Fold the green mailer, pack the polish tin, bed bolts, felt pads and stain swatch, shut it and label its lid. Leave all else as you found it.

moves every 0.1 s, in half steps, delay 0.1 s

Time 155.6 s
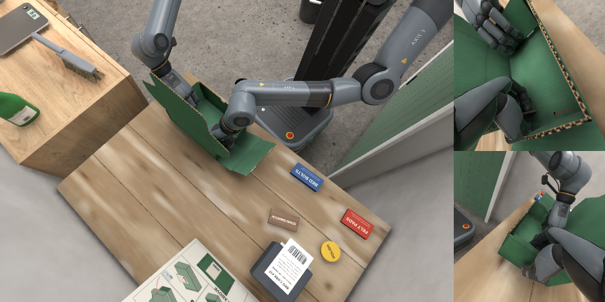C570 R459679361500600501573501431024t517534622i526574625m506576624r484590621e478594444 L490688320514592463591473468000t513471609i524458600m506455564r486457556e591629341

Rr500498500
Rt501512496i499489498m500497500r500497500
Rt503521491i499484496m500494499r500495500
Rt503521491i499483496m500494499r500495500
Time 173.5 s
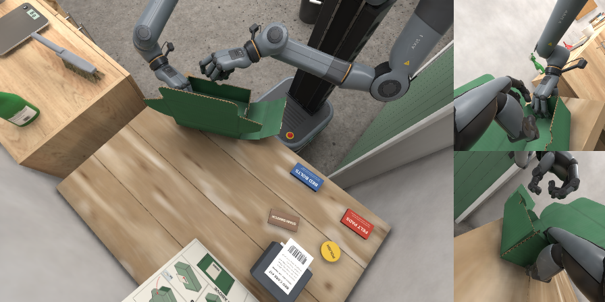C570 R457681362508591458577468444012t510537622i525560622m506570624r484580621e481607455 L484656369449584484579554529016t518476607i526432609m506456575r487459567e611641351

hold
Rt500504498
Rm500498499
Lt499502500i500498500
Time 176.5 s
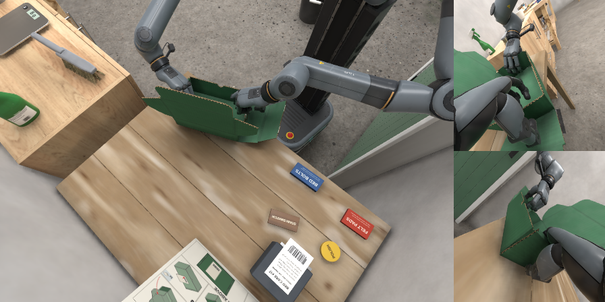C570 R457683362508591459576468444010t510538622i525560622m506568624r485577620e481608455 L513676351500600500599500483025t517482607i527425609m506456575r487459567e622615321

Rt500503499 L498502488500504500500i500505500
Rr500499500 L496504487500506500500t500497500i500505500
L496504487i500505500
L499502492500502500500t500498500i500505500
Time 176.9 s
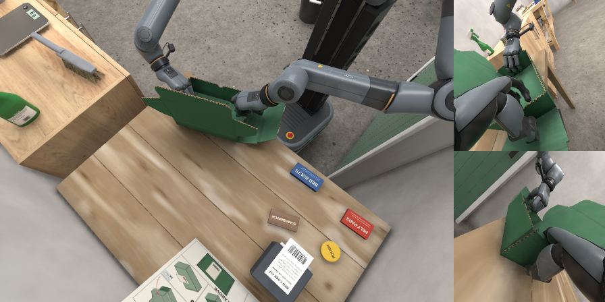C570 R457683362508591459576468444010t510538621i525560622m506567624r485577620e481608455 L513676349500600500598500480018t517477607i526431609m506456575r487459567e622614320

Lt500498500i500505500
Lt500497500i500505500
Rm500499500 Lt500497500i500505500
Rr500499501 Lt500496500i500505500
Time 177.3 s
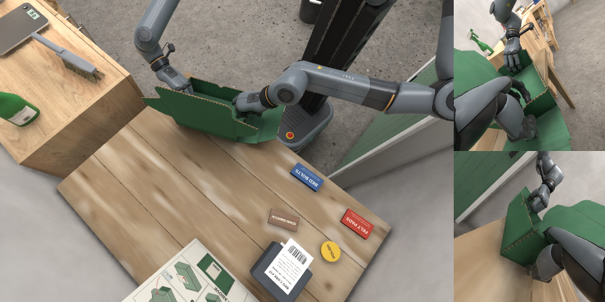C570 R457683362508591459576468444009t509538621i525560622m506567624r485577621e481608455 L513677348500600500598500479012t518475607i525437609m506456575r487459567e622613320

Lt500496500i500505500
Lt500496500i500505500
Ri500500499 Lt500497500i500505500
Rr500500499 Lt500497500i500505500
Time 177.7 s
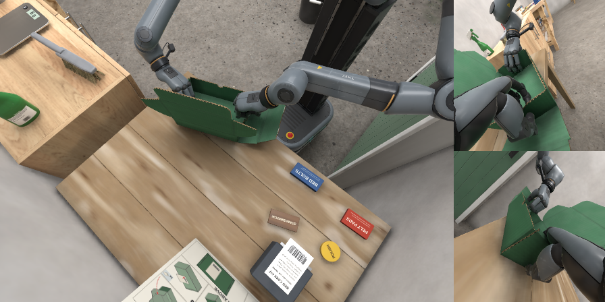C570 R457683362508591458576468444010t509538621i525560622m506568624r485577622e481608455 L513677348500600500598500479004t518470608i525443609m506456575r487459567e622613320

Lt500496500i500505500
Lt500496500i500504500
Ri500499500 Lt500495500
Rm500499499 Lt500495500
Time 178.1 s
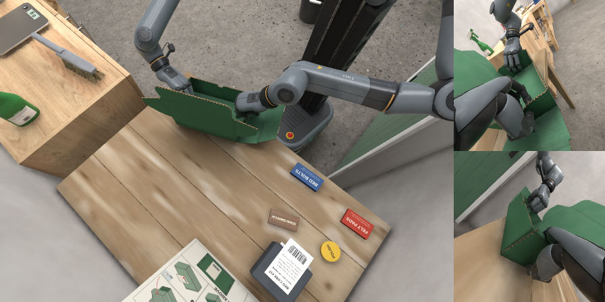C570 R457683362508591459576468444010t509538621i525561622m506568624r485577621e481608455 L513677348500600500598500479000t518466608i524449609m506456575r487459567e622613320

Lt500496498i499505497r500500499
Lt501491495i499511493m500500497r500500497
Lt502486491i499516488
Lm500500497r500500497
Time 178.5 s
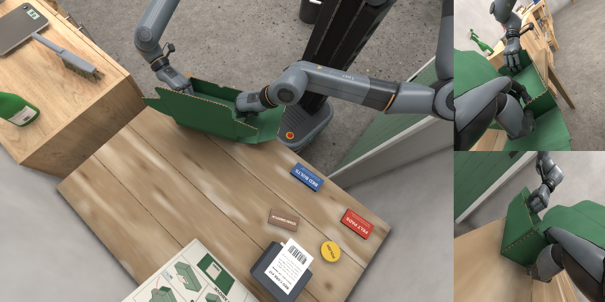C570 R457683362508591459576468444009t509538621i525561622m506568624r485577621e481608455 L513676348500600500598500480000t517464607i524449609m506456573r487459565e622613320

Lt503484491i499516488m500500497r500500497
Rt500501500i500499500 Lm500500497r500500497
Lm500500497r500500497
R498498502m500498500 L497500490500508500500m500500497r500500497
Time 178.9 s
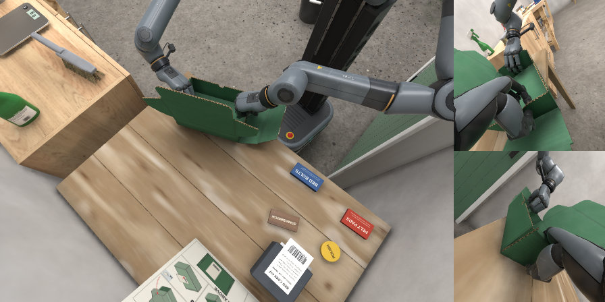C570 R457683362508591459577468444009t510539621i525561622m506568624r485577621e481608455 L512676348500600500598500480000t517464607i524450609m506456569r487459561e622614320

R498496502t500500499r500499500 L493500475500516498500
R498494502t500499500 L490500460500522498500m500500497r500499497
R498494500 L487500452500526500500
R498494500r500499500 L483500449500528500500m500500497
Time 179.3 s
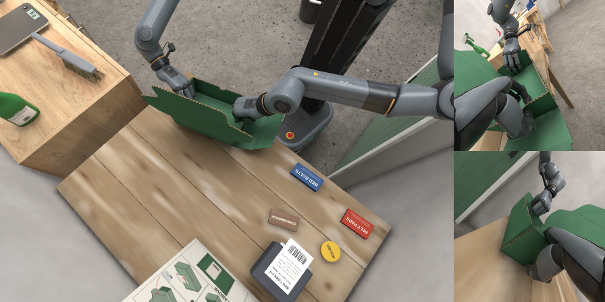C570 R457682362508591458577468444009t509538621i525561622m506567624r485577621e481608455 L510677342500600500595500468000t517464607i524450609m506456566r487459558e619609317

R498492502i500497499r500498500 L481500451500528500500m500499498r500499499
Rm500501500r500496500 L480500453498526498500
Rm500501500r500496500 L480500457498526498500
Rt500503499i500496499m500499500r500495500 L481502461500524500500e462486499
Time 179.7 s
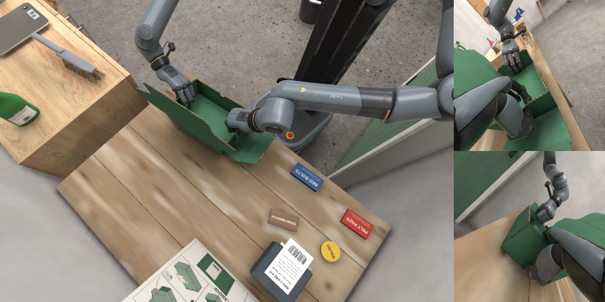C570 R458682362507591459576468444013t509535622i525562622m506567624r485574621e481607456 L506676332500600500587500451000t517464607i524449609m506455564r487458557e612603314

Rt500505499i500495499m500498500r500496500 L486502470500518500500
Rr500495500 L493504479498512498500
Rt500507498i500494498r500496500 L498508488
Rt500508498 L501512492
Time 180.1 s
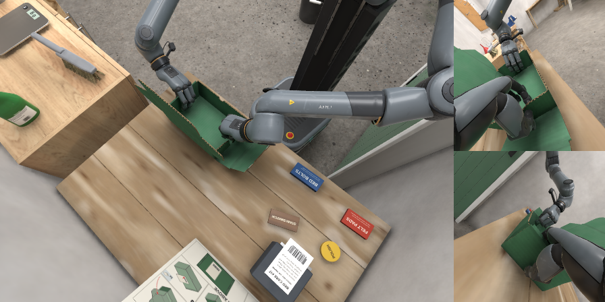C570 R457682362507591459576469443014t509534623i525562623m506565624r485568621e481607456 L502676327500600500581500442000t517464607i524449610m506455564r486458557e605601314

Rt500509497 L501516492
Rt500510497i499494498 L501518492
Rt500511497 L503520490
Ri499493498 L505518493
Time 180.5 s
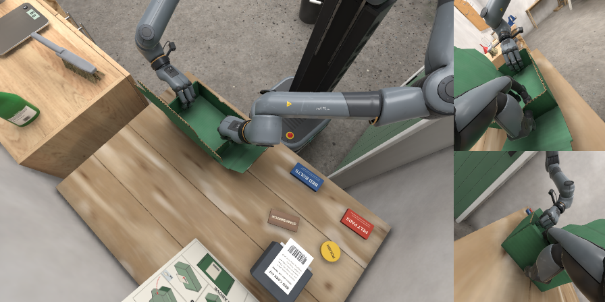C570 R457682362507591460576469443013t510534622i525562622m506565624r486567621e481607456 L501678327500600500581500442000t517464608i524450609m506455564r486458557e603602315

Rt500512496
Rt500512496i499493497
Rt500513495
Rt504508498i500502501m500500501
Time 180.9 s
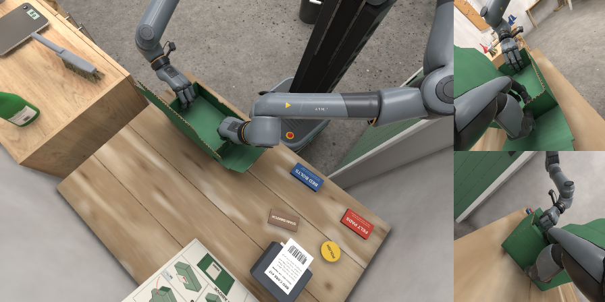C570 R457682362507591460576469443012t509534622i525561622m506565624r486566621e481607456 L501678326500600500581500442000t517464608i524450609m506455564r486458557e603602315

R497500504t507501501i501507503m500496501r500496500
R497504504t507499501
R498510502t505499501i500503501m500497500r500496500
R497516504t502503499i500498499m500500499r500501500
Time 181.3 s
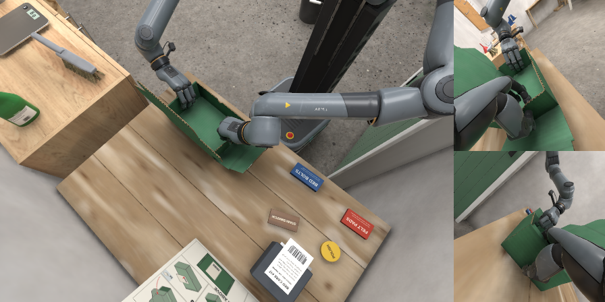C570 R457682362507591459576468444017t515533623i525569625m506563625r486563621e481607455 L501678326500600500581500442000t517464608i524450609m506455564r486458557e603602315

R497516504t500508498i500495499m500500499r500501500
R497518504t500511497i500494499m500499499r500501500
R497518504t500510497r500499500
R497520504t500510497
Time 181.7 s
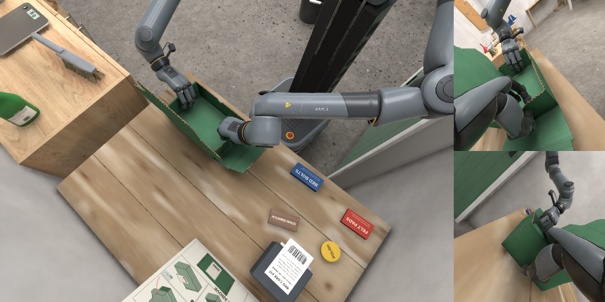C570 R457683362507591459576468444015t515534623i525567624m506564625r486565621e482608454 L501678326500600500581500442000t517464608i524450609m506455564r486458557e603602315

hold
R497520506t503509497m500498499r500499500
hold
R497522504
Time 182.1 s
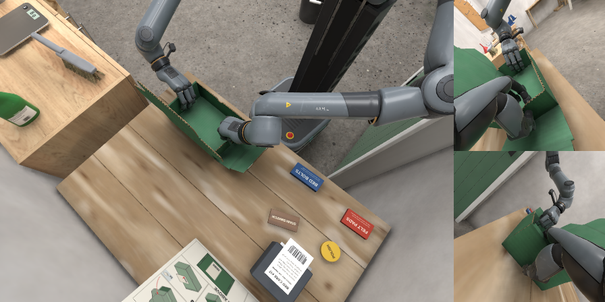C570 R457683362507591459576469443014t515534623i525566624m506563624r486564621e482608454 L501678327500600500581500442000t517464608i524450609m506455564r486458557e603602315

hold
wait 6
L505510497t502489494i499511493
L504508499t501497499i500503499
Lt500501500i500499500
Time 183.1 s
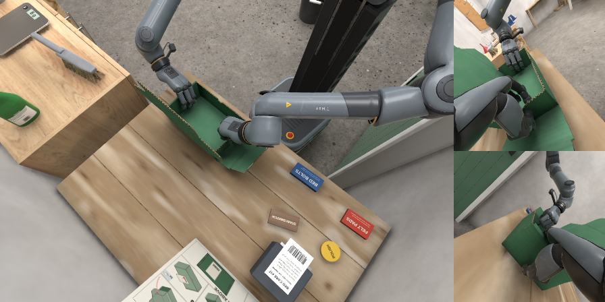C570 R457683362507591459576469443014t515534623i525566624m506563624r486564621e482608454 L501678327500600500581500442000t517464608i524450609m506455564r486458557e603602315

L500506498t500502500i500499500
L500506498t500503500i500498500
Lt500503500i500498500
R499520504 L499504496500500500500t500507500i501491499m500500502r500501502
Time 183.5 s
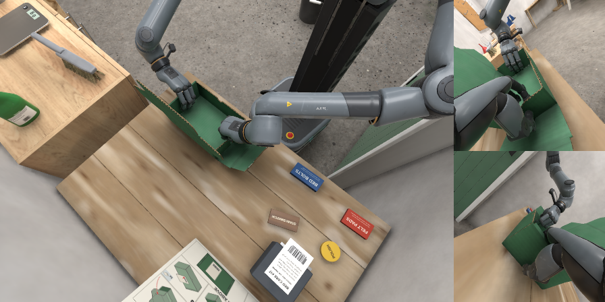C570 R457683362507591459576469443012t516535622i525565624m506563624r486564621e482608454 L502678327500600500581499441000t517466608i524447609m506455564r486458557e603602315

L497504495500500502500t500511501i501484499m500501507r500501505
L488502486493500505500i501485499r500502506
L477500477489500508500t500504500i501492500m500501511r500501506
R499522504 L472500472486500510500m500500509r500500502
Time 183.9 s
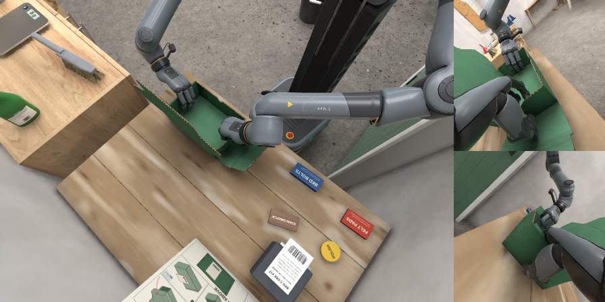C570 R457683362506591459576469443012t516535622i525565624m506563624r486564621e482608454 L501678325498600497581500441015t517476608i526433608m506456569r487459561e604602315

L472500470484502510500i500501501m500500505r500500503
L474502470484502510500m500499500r500501505
L474502470487500508500m500500498
L480504481493500505500r500500505
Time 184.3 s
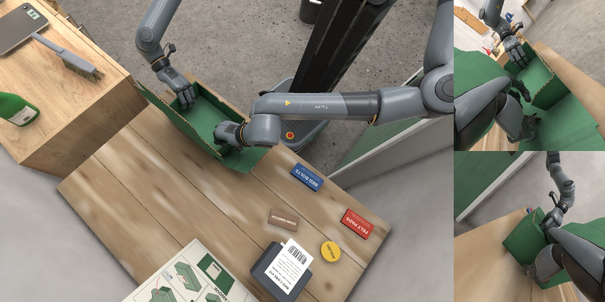C570 R457683362506591459576469443013t515535622i525565624m506563624r486564621e482608454 L496677319490599486580500440016t517476608i526432609m506456576r487460564e602602315

Lr500499504
R499522506
hold
L496506499500498498500t500497500i500503500r500499500
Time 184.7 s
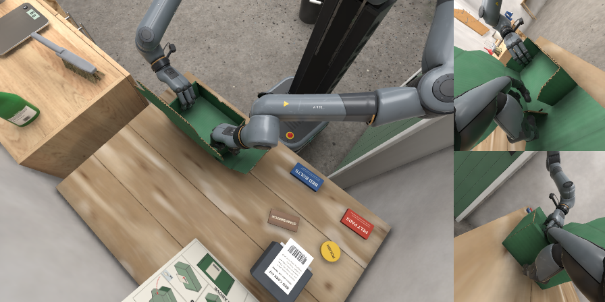C570 R457683362506591459576469443013t515535622i525565624m506563624r486564621e482608454 L494677317487598482580500440016t517476608i526432609m506456575r487460568e601602315

L496504499493488489500t500495500i499505500r500500499
L496504501489478480500i499505500
L494504501485472478500i499505500r500501499
L494504501485472480500t500503500i499505500r500500499
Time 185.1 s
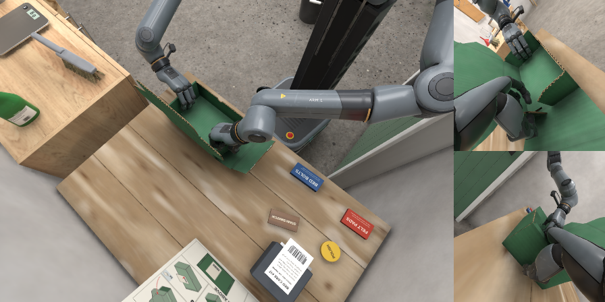C570 R457683362506591459576469443013t515535622i525565624m506563624r486564621e482608454 L494677317499597476586489450010t517472608i525437609m506456575r487460567e599602315

L496504499490484486500i499505500
Li499505499
Li499505500
Li500505500
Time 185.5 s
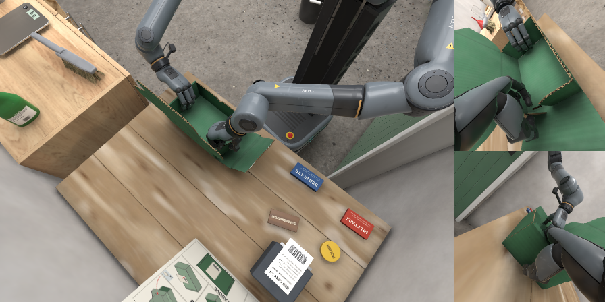C570 R457683362506591459576469443012t515535622i525565624m506563624r486564621e482608454 L494676317509595470589479460010t517475608i525443609m506456575r487459566e596601316

Li499505500
Lt500499499i500501499
Lt501494498i500504497m500500499r500500499
Lt501488496i499508494m500500497r500500497
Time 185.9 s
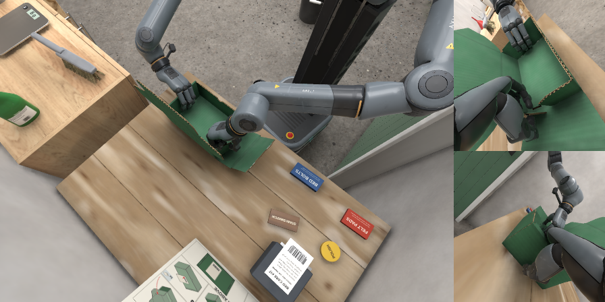C570 R457683362506591459576469443012t515535622i525565624m506563624r486564621e482608454 L494676317509595470589479460007t517475608i524447608m506456575r487459566e596601316

L495508503t502483494i499513492
L497514508t502485494m500500497r500500497
L499516510t502484494i499510495m500500497r500500497
L499516510t503484494i499511494m500500497
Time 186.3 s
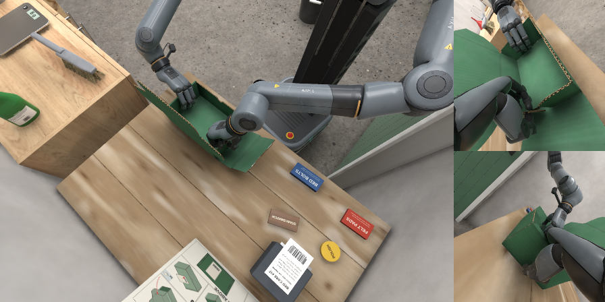C570 R457683362506591459576469443013t515535622i525565624m506563624r486564621e482608454 L494678319509595470589479460000t516469607i524452605m506456571r487459562e596602317

L497516506t503484493i499512493m500500497r500500497
L498518502m500500497
L498518498m500500497r500499497e498500500
L498520498
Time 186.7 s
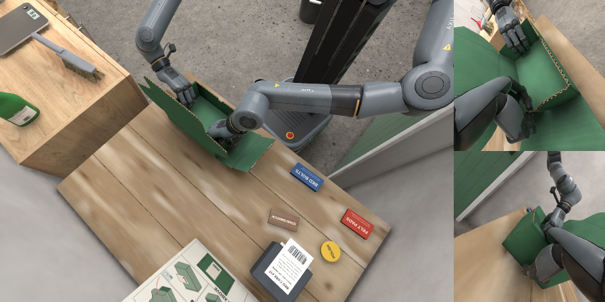C570 R457683362506591459576470443013t515535622i525565624m506563624r486564621e482608454 L494679320508595470589479460000t517469607i524453605m506455568r487459559e596603317

L499518496m500500497r500499498
hold
R499524506
hold
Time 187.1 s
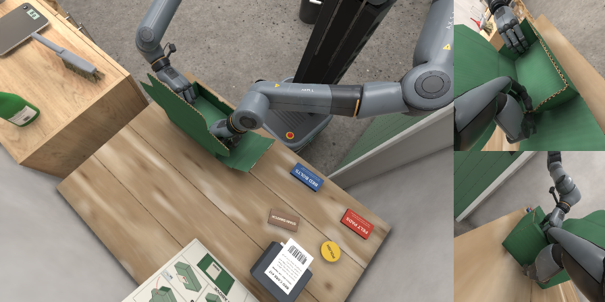C570 R457683362506591459576470443013t515535622i525565624m506563624r486564621e482608454 L494679320508595470589479460000t517469607i524453605m506455565r487458557e596603317

Li499511494m500500498r500499499
hold
Rt503512497i500496499m500497499r500498499
R497526506t504521493i499491497m500495498r500497499
Rt505528489i499487496m500493497r500496499
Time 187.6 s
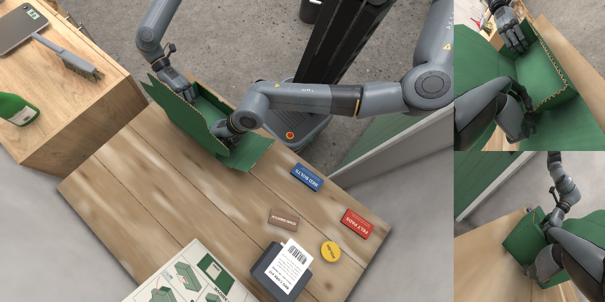C570 R457683362506591460576470443012t515535622i525565624m506563624r486563621e482608453 L494679320508595470589479460000t517469607i524453605m506455563r486457556e596603317

R499528506
Rm500495498r500497499
hold
hold
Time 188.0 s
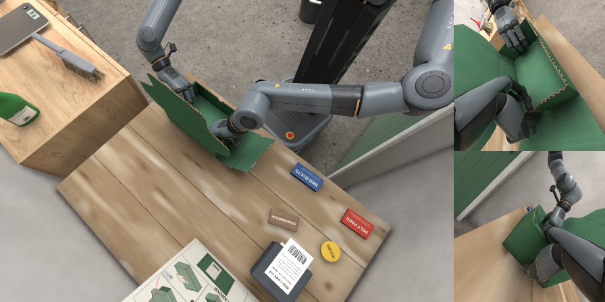C570 R457683362504592461576471442006t514536622i525558622m506559622r486560620e481608454 L494679320508595470589480460000t517469607i524453605m506455563r486457556e595603317

hold
hold
hold
R499526506
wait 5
R499524506485494494500t505523491i500496499m500498499r500499500 Lt504483492
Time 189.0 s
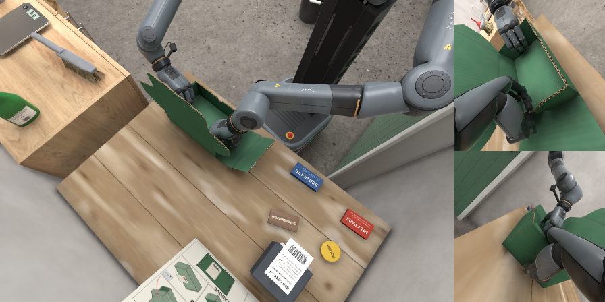C570 R457683362504592461576472441005t514537622i525558622m506559622r486560620e481608455 L494679320508595470589480460000t517469607i524453605m506455563r486457556e596603317

R499522506477494493500t505520493i500498500m500499500
R499520508475492492500t504518493i500499500
R499518510473492494500t503518494i500498500m500499500
R498518512471492494500t502518494m500499499
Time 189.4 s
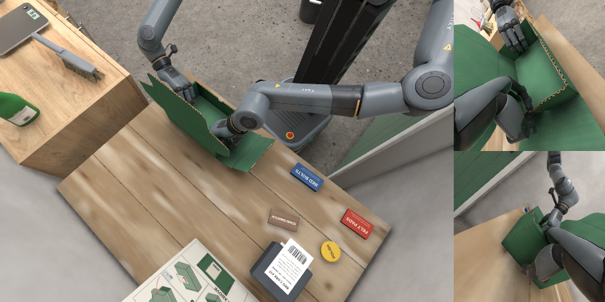C570 R457683361504588453576467444011t517534623i525562623m506560623r486561621e482609456 L494679320508595470589480460000t517469607i524453605m506455563r486457556e596603317

R498518514471490494500t501518494i500496499
R498518516475490494500t500518494i500496499m500499499
Rr500498499 L497516495
hold
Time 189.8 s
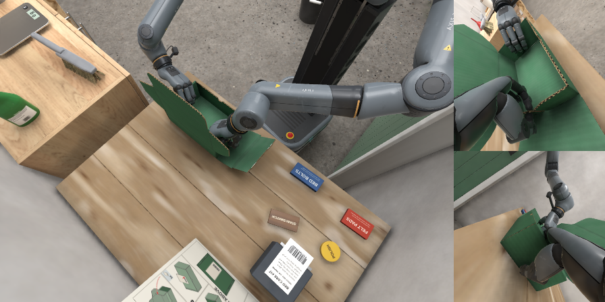C570 R457682361505584446575461447016t519530624i525565623m506562624r486562621e483612458 L494679320508595470589480460000t517469607i524453605m506455563r486457556e596603317

hold
hold
R496524516t499519495
R496530516
R496532516
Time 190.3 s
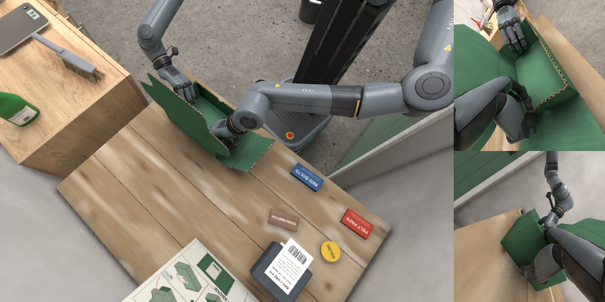C570 R457682361505584446575461447017t519530623i525566623m506562624r486563621e483612457 L494679320508595470589480460000t517469607i524453605m506455563r486457556e595603317

R496534516
R496536514 L497516493
hold
R496536516
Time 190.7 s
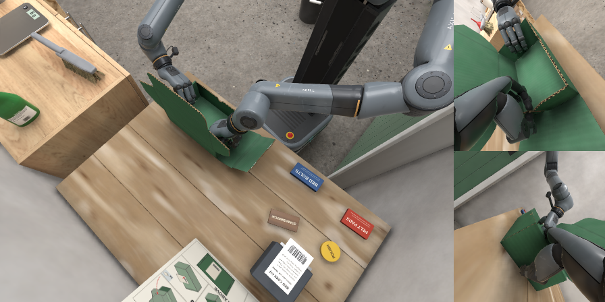C570 R457682361505584446575461447017t519530623i525566623m506562624r486563621e484612456 L495679320508595470589480459000t517469607i524453605m506455563r486457556e595603317

hold
hold
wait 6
R496524514489494508500
R496514514492496517500
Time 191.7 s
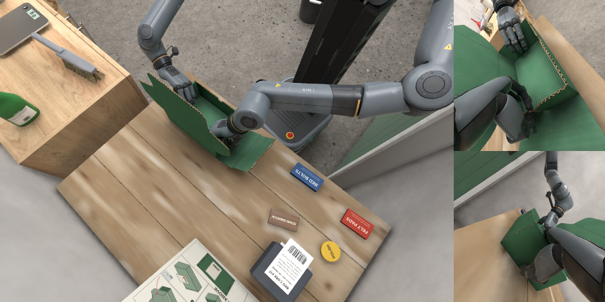C570 R457682361504584446575462446017t519531623i525565623m506562624r486563621e484612456 L495679320508595470589480459000t517469607i524453605m506455563r486457556e595603317

R498508512491498521500
R499504508493500523500t500516495r500498500
R501500506495500523500i500498500 L499514494500498498500
R502498502499502524500m500498499r500498499 L501514494
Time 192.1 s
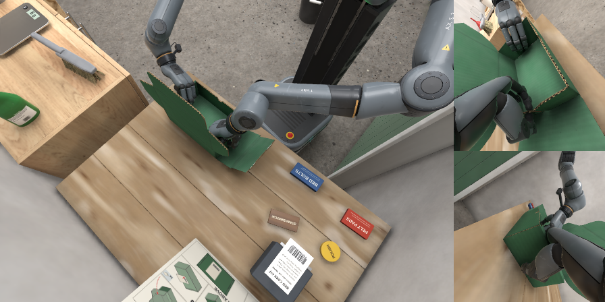C570 R456682362486585449579479443007t518537623i525561623m506561623r486562621e481609468 L494679320508595470589479460000t517469607i524453605m506455563r486457556e595603317

R500496500501504524500i500498500m500497499r500497499
R500494498501504524500t501509497i500497499m500496499r500496499
Ri500496499r500496499
R500500498497500506500m500494498
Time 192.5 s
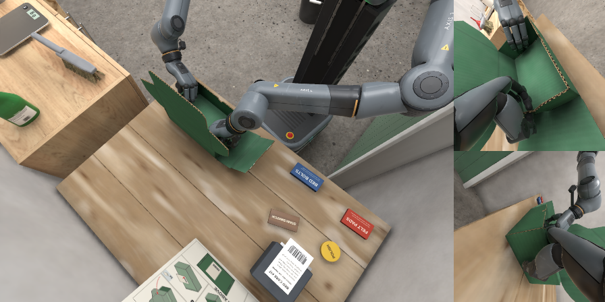C570 R456680362472583451580492440005t518540622i525562623m506562624r486562621e479605472 L494680320509595470589479460000t517469607i524453606m506455563r486457556e595603317

Ri500495499r500496498
hold
hold
R498504498r500497499
R498510498
